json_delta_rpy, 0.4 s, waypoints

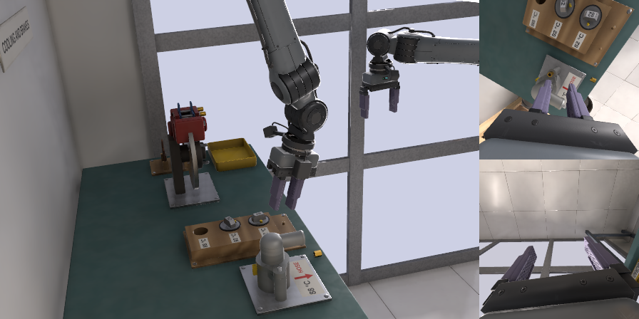R 391 31 180, 0 0 -100, 0 100 0, 94. L 28 542 168, 7 26 -96, 8 -96 -25, 32. Base. Camera -894 980 715, 86 -32 -40, -38 -92 -7

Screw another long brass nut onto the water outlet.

{"right": {"position": {"x": 0.0, "y": -0.3, "z": 0.0}}, "left": {"position": {"x": 1.0, "y": -47.9, "z": -40.8}, "rotation": {"roll": 6.2, "pitch": -20.4, "yaw": 32.6}, "grip": 0.38}}
